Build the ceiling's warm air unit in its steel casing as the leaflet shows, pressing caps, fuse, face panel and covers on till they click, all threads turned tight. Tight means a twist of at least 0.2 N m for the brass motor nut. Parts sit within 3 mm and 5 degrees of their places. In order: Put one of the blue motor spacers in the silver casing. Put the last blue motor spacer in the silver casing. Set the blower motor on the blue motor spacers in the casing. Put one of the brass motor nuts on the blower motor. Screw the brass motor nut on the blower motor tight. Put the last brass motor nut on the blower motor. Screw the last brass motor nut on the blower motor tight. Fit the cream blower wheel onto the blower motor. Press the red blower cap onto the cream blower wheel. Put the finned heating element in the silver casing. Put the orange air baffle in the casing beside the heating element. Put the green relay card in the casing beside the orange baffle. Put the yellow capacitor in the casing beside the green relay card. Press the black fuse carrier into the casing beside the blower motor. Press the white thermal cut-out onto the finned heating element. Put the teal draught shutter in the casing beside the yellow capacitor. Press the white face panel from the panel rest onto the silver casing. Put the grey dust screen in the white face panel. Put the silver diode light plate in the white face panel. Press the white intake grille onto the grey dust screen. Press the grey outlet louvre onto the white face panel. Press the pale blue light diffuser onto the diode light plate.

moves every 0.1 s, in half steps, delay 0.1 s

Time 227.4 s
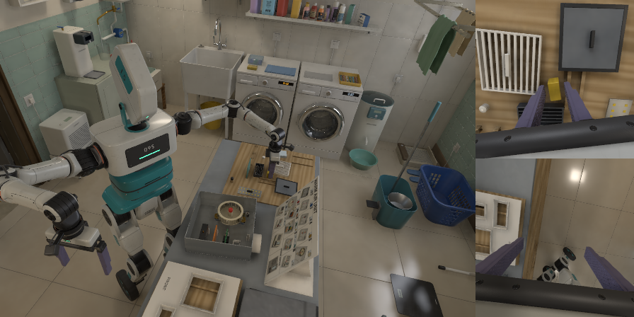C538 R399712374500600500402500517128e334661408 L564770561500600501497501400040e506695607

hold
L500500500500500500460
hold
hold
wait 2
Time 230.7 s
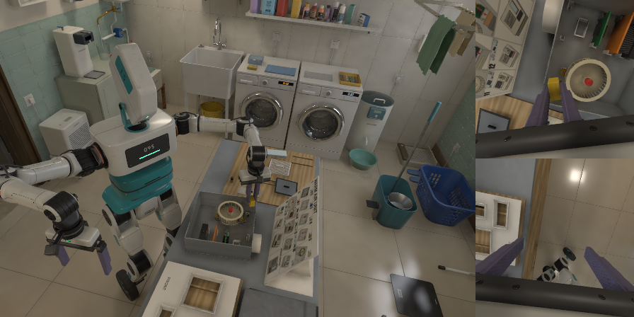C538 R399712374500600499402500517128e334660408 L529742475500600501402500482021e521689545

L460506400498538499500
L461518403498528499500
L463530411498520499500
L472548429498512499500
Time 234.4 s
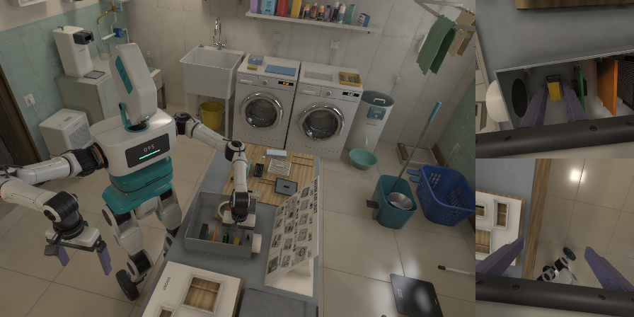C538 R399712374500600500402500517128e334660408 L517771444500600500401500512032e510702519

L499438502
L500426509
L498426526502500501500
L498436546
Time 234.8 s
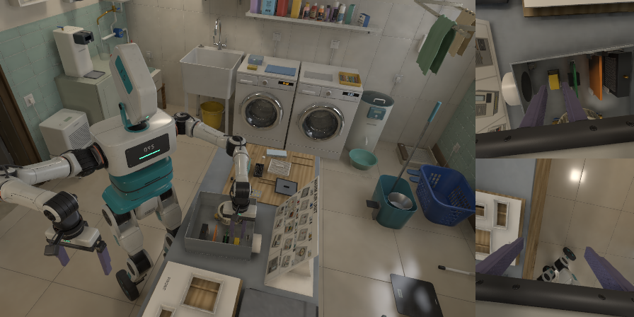C538 R399713374500600500402500517128e334660408 L517757446500600500401500512032e511696520

L497452571e531474566
L496466590
L494480603
L492490606
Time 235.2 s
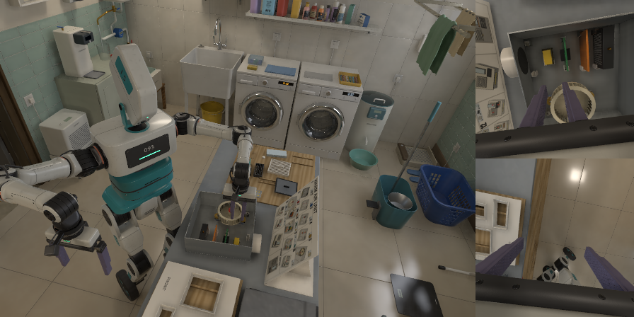C538 R399713374500600500402500517128e334661409 L516747462500600500401500512032e518690534

L493500609
L492502611
L492502611
L493502609
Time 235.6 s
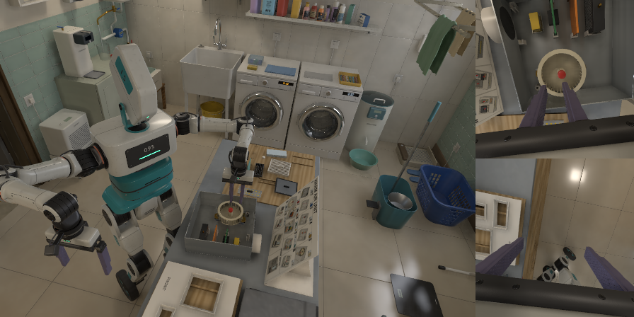C538 R399712374500600500402500517128e334661409 L514746486500600499401500512032e522691557

L493502609
L493502609
L493502609
L493502609
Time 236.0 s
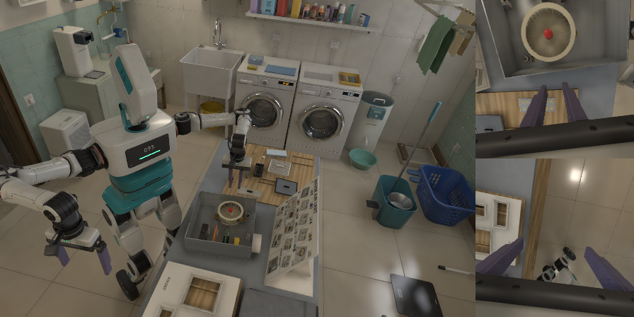C538 R399713374500600500402500517128e334661409 L513746510500600500401500512032e519692581

L493504609
L494510607
L493520600
L494530589
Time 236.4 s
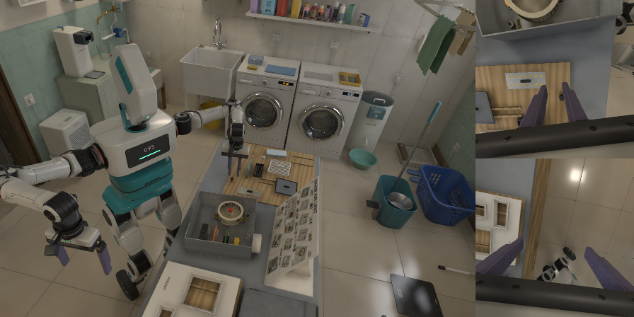C538 R399712374500600500402500517128e334661409 L511748533500600500401500512032e507693605

L496542568
L497548546
L497544523
L500534509
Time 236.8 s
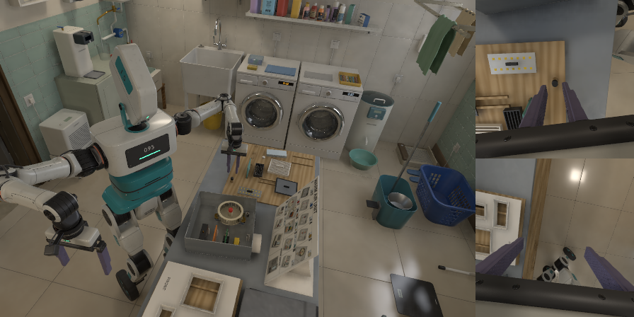C538 R399712374500600500402500517128e334661409 L510757546500600500401500512032e494692619

L502518501
hold
L500500500
L500500500
L500502500
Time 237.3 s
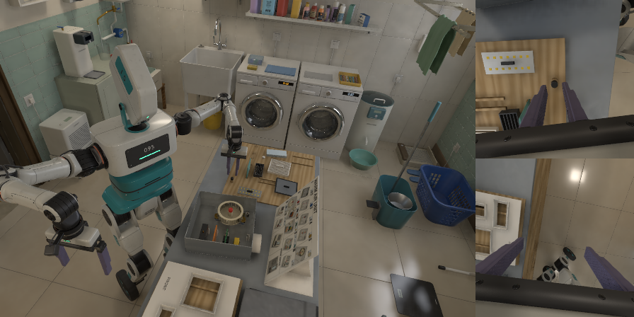C538 R399712374500600500402500517128e334661409 L510760547500600500401500512032e493692620

L500512500
L500522500
L501530503
L501534503
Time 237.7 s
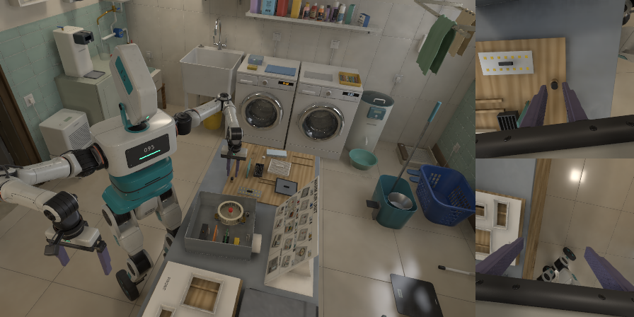C538 R399712374500600500402500517128e334661409 L510765547500600501401500512032e493692619

L499530502
L500520500
L501510498
hold
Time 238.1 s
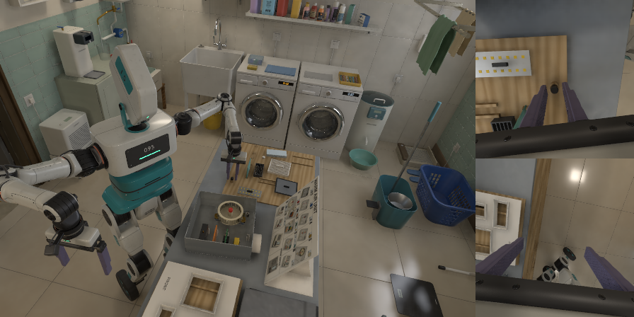C538 R399712374500600500402500517128e334661409 L510769547500600501401500512032e493692619

hold
L500500500498500499468
hold
hold
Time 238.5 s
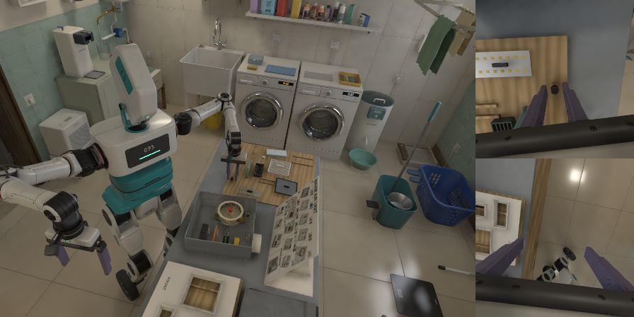C538 R399712374500600500402500517128e334661409 L511770547500600500401500512028e493691619

hold
hold
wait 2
L500488500
L500470500
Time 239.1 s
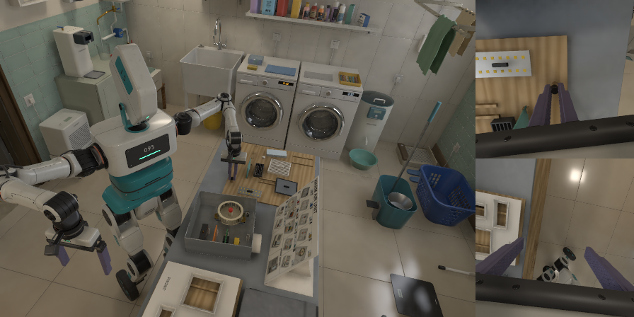C538 R399712374500600500402500517128e334661409 L510769547500600500401500512015e493691619

L502458492501500498500
L508454477
L515452454500504500500
L524452432500506500500
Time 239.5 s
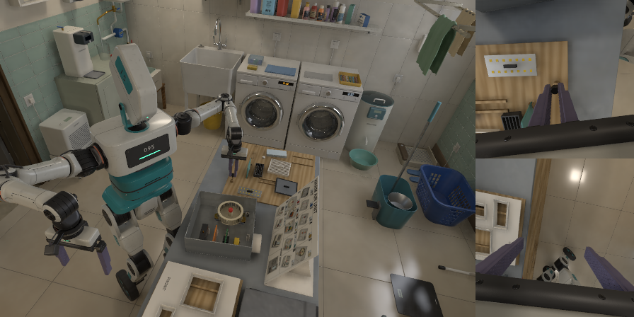C538 R399712374500600500402500517128e334661409 L512760544501600500401501512015e495692618

L528452416502510501500e572506418
L529456409500514500500e571498408
Re500496500 L531458406500514500500e560492407
L530460408500516500500
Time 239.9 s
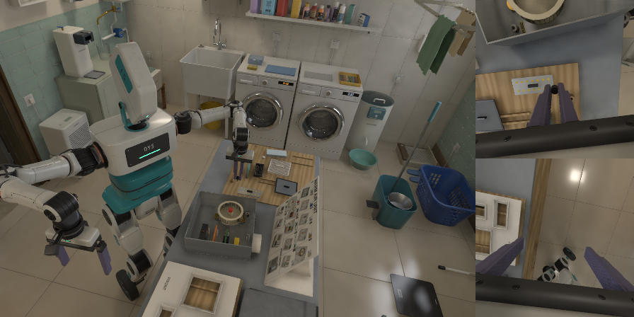C538 R399712374500600499402500517128e334660408 L518750525500600500402500521015e509693602

L531462406499518497500
L532466404499516497500
L532476408498514499500
L528488416498512499500
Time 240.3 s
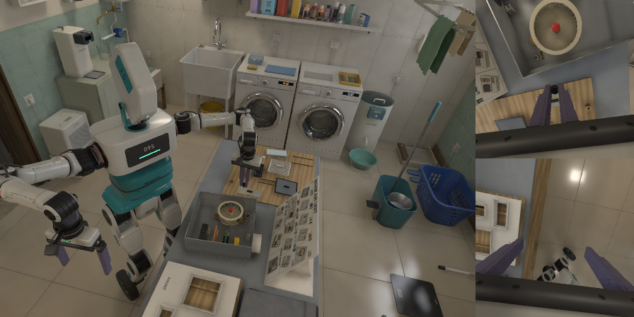C538 R399712374500600499402500517128e334660409 L525742504500600501405500533015e519691580

L523504431499508497500
L520520445
L515540463498502499500e501506471
L508558480
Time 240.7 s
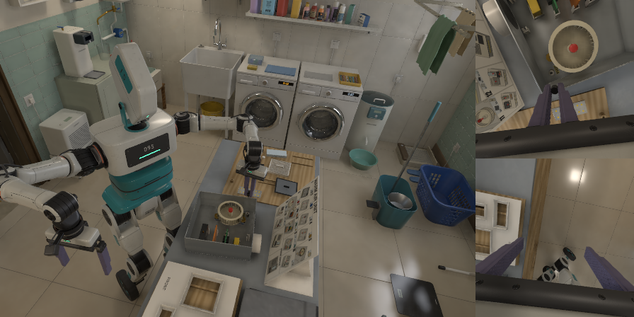C538 R399713374500600499402500517128e334660409 L529744490500600501407500537015e522691564

L505568491
L501572498
L500564500
L500546500
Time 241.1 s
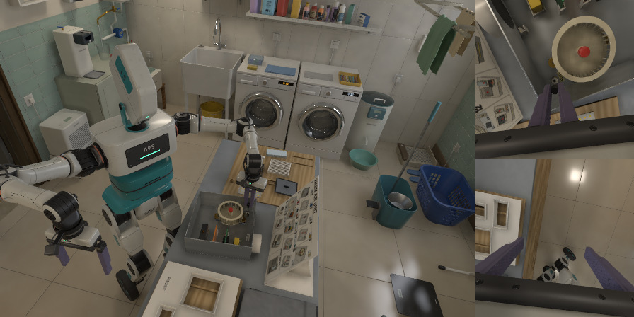C538 R399712374500600500402500517128e334660409 L530759488500600501407500538015e522695562

L500526500
L499510502
hold
hold
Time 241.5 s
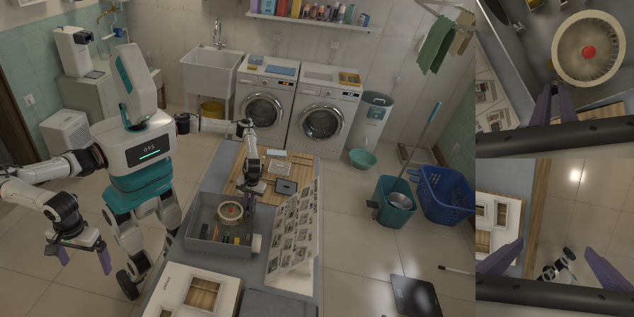C538 R399712374500600500402500517128e334660409 L530764488500600500407500538015e522698563

hold
L500502500
L500508500
L500512500
L501512498
L501510498
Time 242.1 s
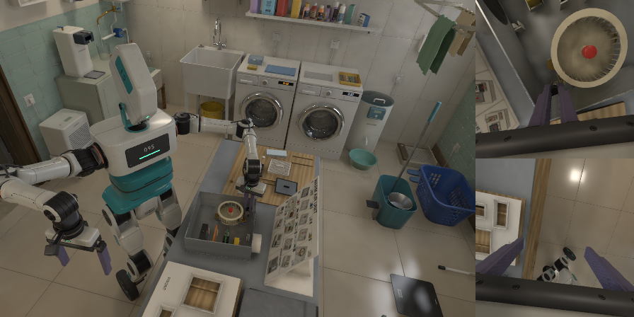C538 R399712374500600500402500517128e334660409 L530765488500600500407500538015e522699563

L500512500
L500512500
L500512500
L500514500
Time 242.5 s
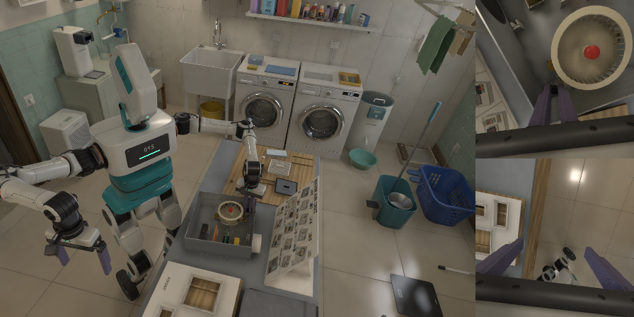C538 R399712374500600500402500517128e334660409 L530767488500600500407500538015e522699562

L500516500
L500516500
L500516500
L500520500
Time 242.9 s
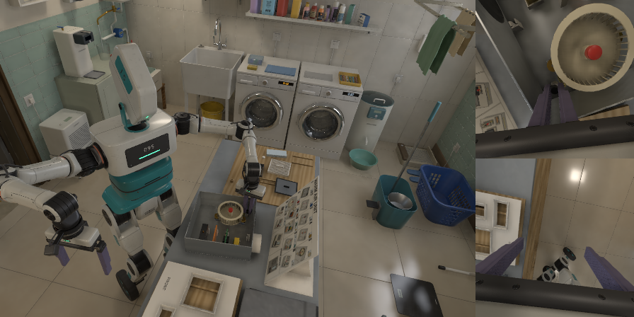C538 R398712374500600499402500517128e334660409 L530769488501600500407500538015e522700562

L500524500
L500528500
L501502498
hold
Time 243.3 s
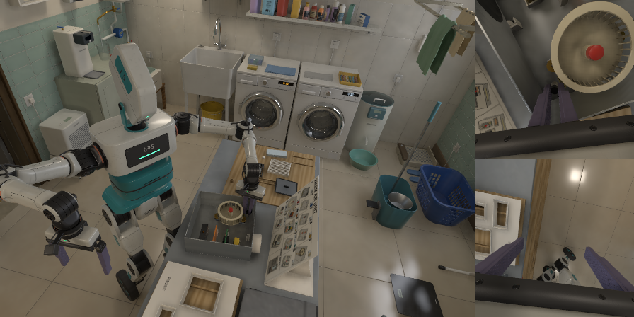C538 R398712374500600499402500517128e334660409 L530770488501600500407501538015e522701562

L500502500
hold
hold
hold
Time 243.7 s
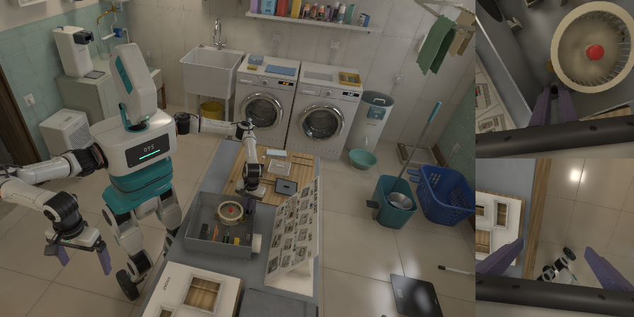C538 R399712374500600500402500517128e334660409 L530770488500600500407500538015e522701562

L500502500500500500510
L500502500500500500508
hold
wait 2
L500486500
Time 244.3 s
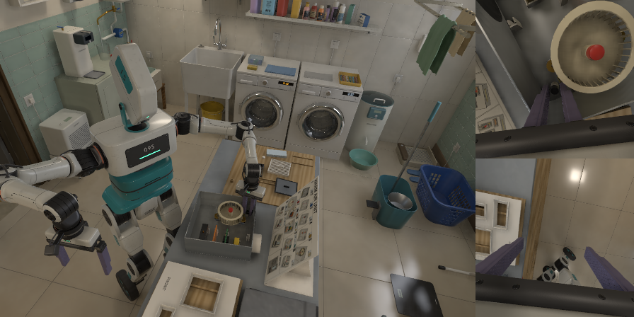C538 R399712374500600500402500517128e334660409 L530771488500600500407500538023e522701562

L500468500499500502500
L500444500
L502422501
L502412505
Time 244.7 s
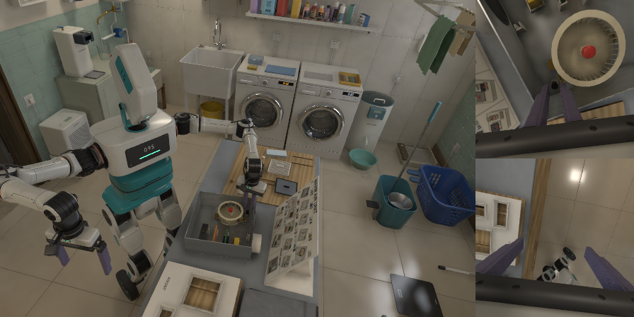C538 R399712374500600500402500517128e334660409 L530759488500600500407500538023e522697563

L502414513
L507430533500496500500
L513450557502490501500
L519472580502480501500
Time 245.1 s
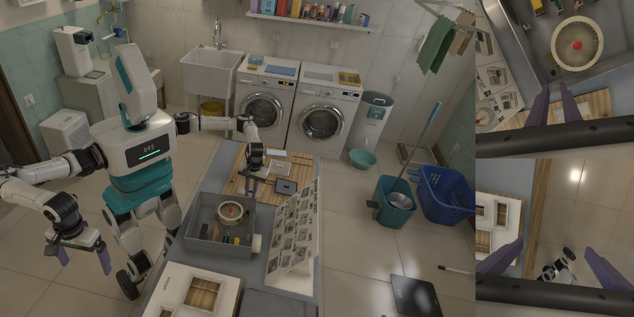C538 R399713374500600500402500517128e334660409 L532743495500600500406500534023e521691568

L523492593500470500500
L524504601500458500500
L523514602502446501500
L524520601502438501500
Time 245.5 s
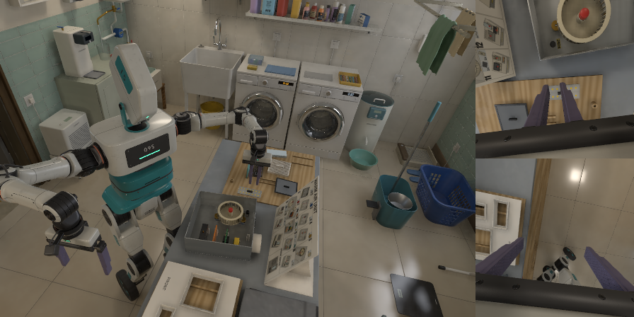C538 R399712374500600500402500517128e334660409 L536743514500600499400500510023e518692583

L526520602502430501500
L524518601502426501500
L522520600502424501500
L524518596500422500500
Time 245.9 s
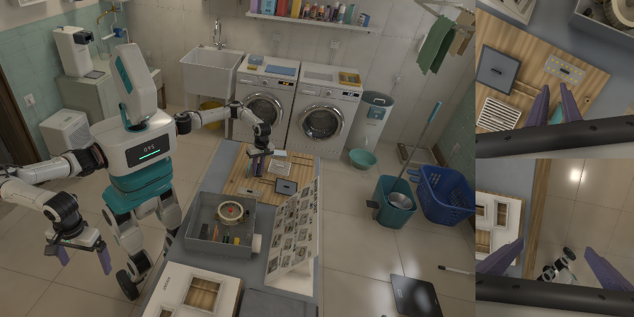C538 R399712374500600500402500517128e334660409 L542747536499600500410499457023e510693601

L522518595501422498500
L522518595503422499500
L523520598502422501500
L524520601500426500500e458500541
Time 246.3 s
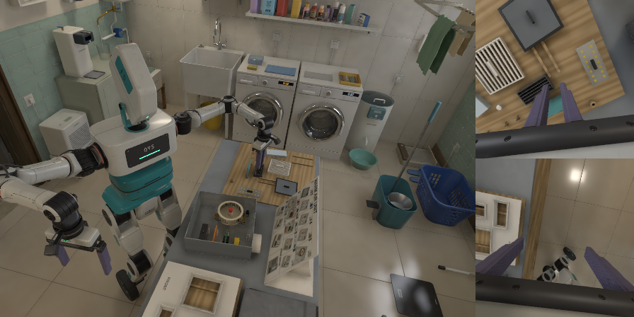C538 R399713374500600500402500517128e334660409 L548752560499600500457500410023e497692616

L524520601500428500500e461500536
L524518601501434498500e465498529
L524520601503442499500e469498524
L524522601502454501500e475502518
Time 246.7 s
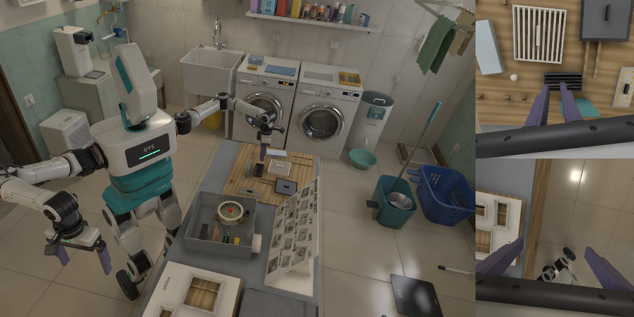C538 R399712374500600500402500517128e334660409 L553756583499600500506500400023e489692622

L524522596501464498500
L521524585501476498500
L517524572501486498500
L512524547
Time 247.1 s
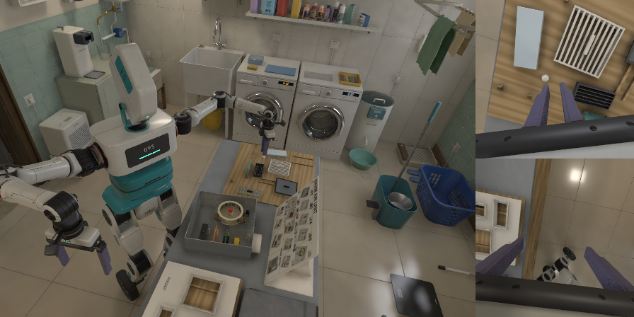C538 R399712374500600500402500517128e334660409 L557761600499600499525499403023e486692624

L506526523502498501500
L503520508
hold
hold
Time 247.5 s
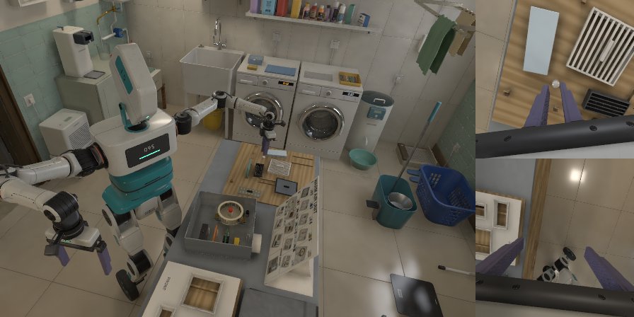C538 R399712374500600500402500517128e334660409 L558766605499600500527500404023e486691624

L500500500501500498513
L500500500
hold
hold
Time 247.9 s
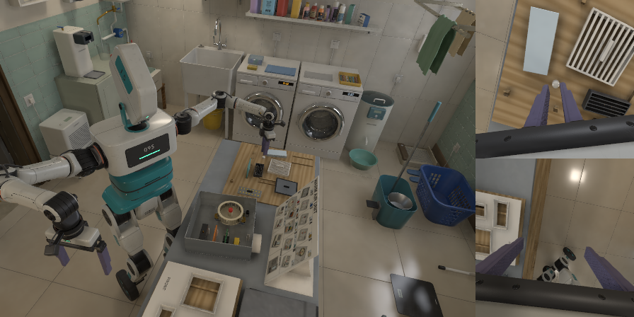C538 R399712374500600500402500517128e334660409 L558766605500600500527500404023e486691625

hold
hold
hold
L501512498
L500530496
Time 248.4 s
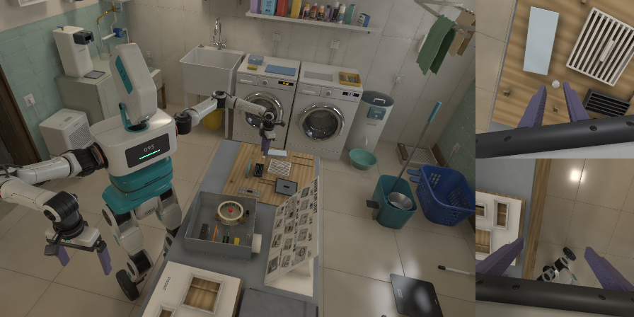C538 R399712374500600500402500517128e334660409 L558766605500600500527500404036e486691625

L500540496501500498500
L501536498
L500522500
L500510500
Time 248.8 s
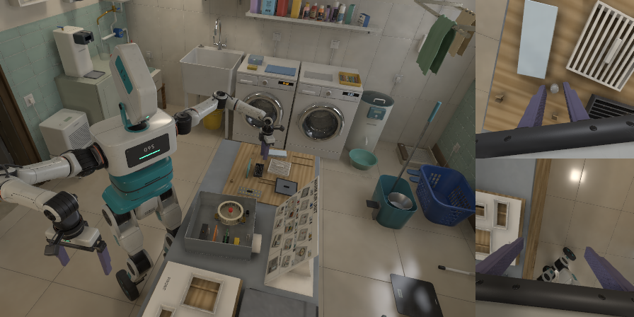C538 R399712374500600500402500517128e334660409 L558773604500600501527501404036e487691624

hold
hold
L500498500500500500464
hold
hold
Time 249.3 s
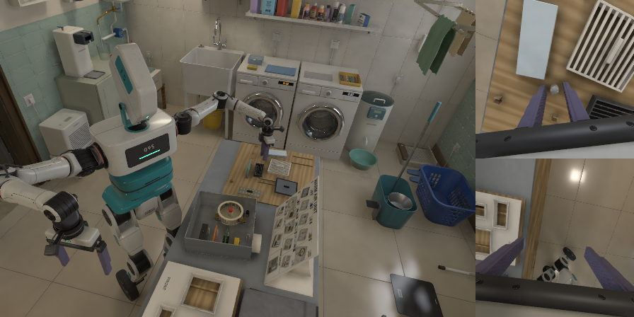C538 R399712374500600500402500517128e334660409 L558774604501600501527501404036e487691624

hold
hold
hold
hold
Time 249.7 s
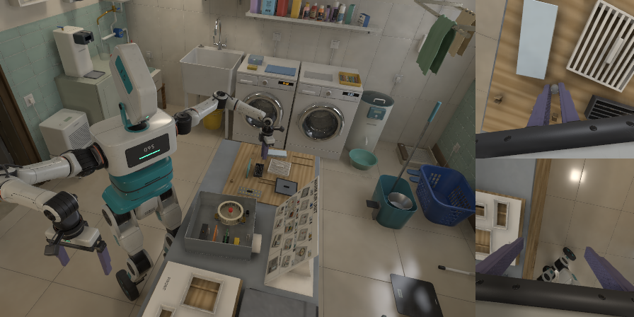C538 R399712374500600500402500517128e334660409 L558774604501600501527500404017e487691624

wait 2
L500488500
L500470500497500501500
L498444499e495504504
L498424499e493508505
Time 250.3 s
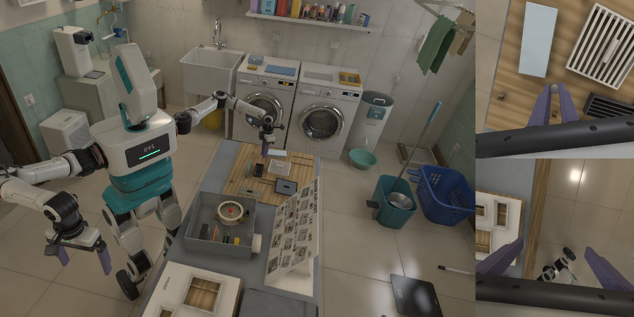C538 R399712374500600500402500517128e334660409 L558769604500600500527500404017e487691624

L493416487
L485418472501502503500
L472432449502506501500
L462452426502508501500
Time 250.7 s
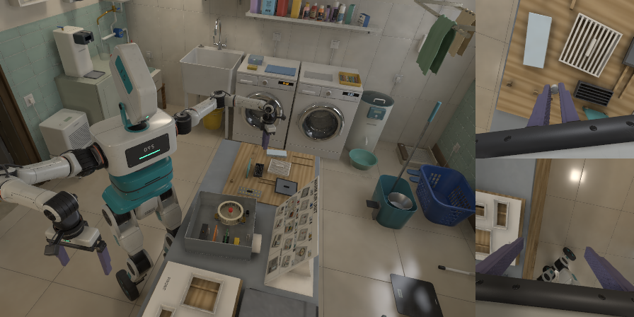C538 R399712374500600500402500517128e334660409 L556751600500600500526499403017e485692625

L455472413499512502500
L454486406498520504500
L452494405499526502500
L452498403499530502500e520504488
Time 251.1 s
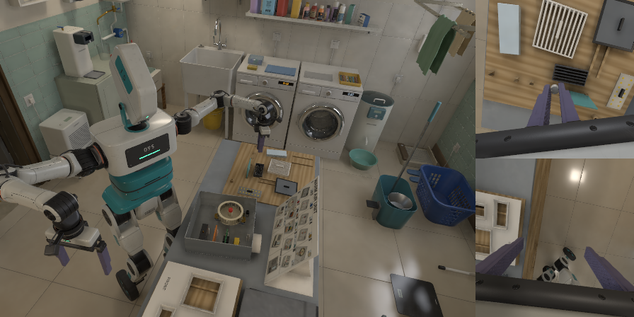C538 R399712374500600500402500517128e334660409 L545745578500600500512500401017e487691624

L452500403499534502500e530510482
L452502405499536502500
L452502405499540502500
L452500405497544501500
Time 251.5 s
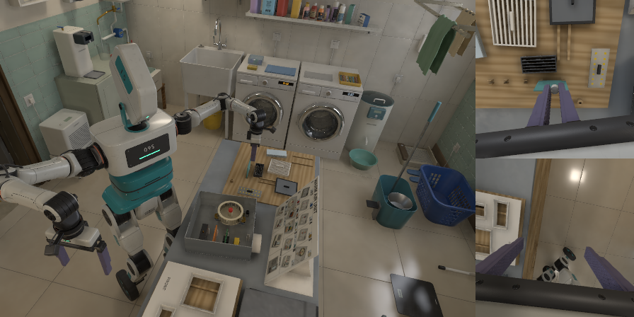C538 R399712374500600499402500517128e334660409 L534745557500600500484500401017e494692619

L452500407497546501500
L452500407499548502500
L452500405500550500500
L452500405500550500500
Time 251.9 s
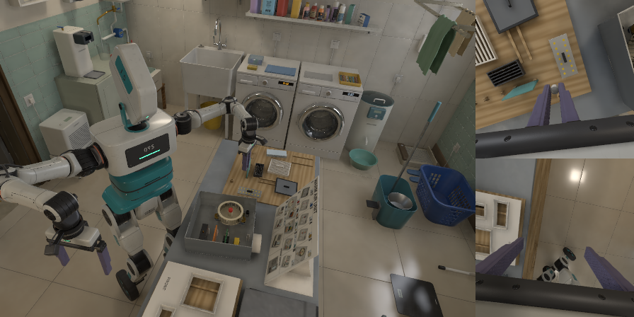C538 R399712374500600499402500517128e334660409 L525745539500600500454500411017e502692611

L452500405497550501500
L452500405497550501500e549500419
Re500498500 L452500405499550502500e545496410
L452500405499550502500e538498405
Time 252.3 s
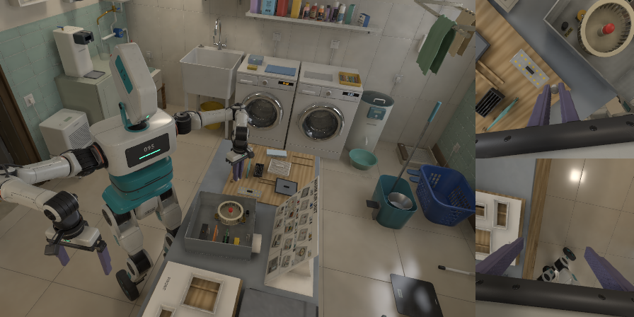C538 R399712374500600499402500517128e334660409 L513745515500600500420500439017e516692589

L454500406498548499500e531502401
L454500406498548499500e523498399
L452500405497544501500
L452500405497542501500
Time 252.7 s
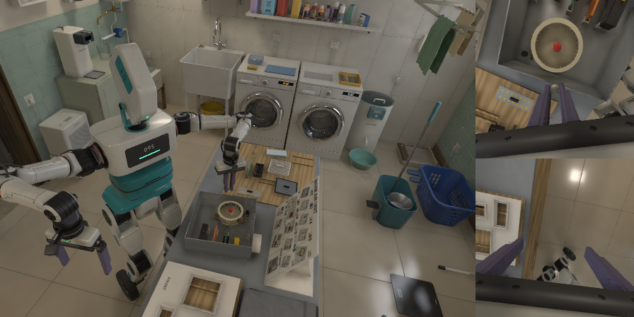C538 R399712374500600499402500517128e334660409 L504745497500600500405500468017e521692572

L452500407500538500500
L452500405500536500500
L452500405498532499500
L452500405497526501500
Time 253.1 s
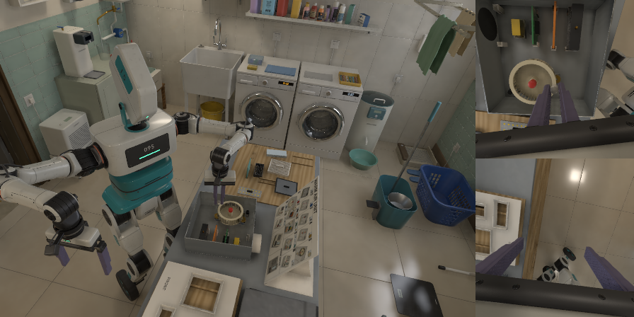C538 R399713374500600499402500517128e334660409 L494745476500600501400500496017e521692547

L454504406497520501500
L455510409498516499500
L460518421498510499500
L468526436
